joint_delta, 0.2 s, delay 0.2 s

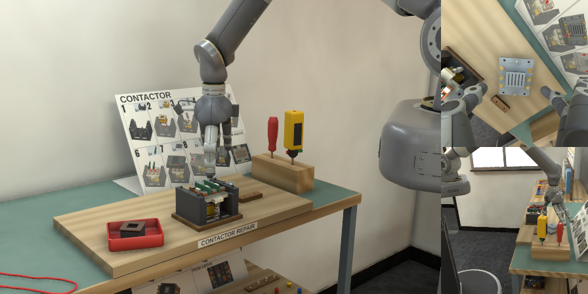R joints 35 54 9 82 -24 51 35, 618 -306 962, 0 0 -100, 33 -94 0, 110, tips 0 -68 176, 30 122 160, 0 65 178, -30 121 160. Torso joints 913. Base. Camera 102 807 1321, 39 -88 -25, -91 -41 1

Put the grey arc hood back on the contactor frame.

R494528491489506475518501t500500500i500503497m500500500r500504496
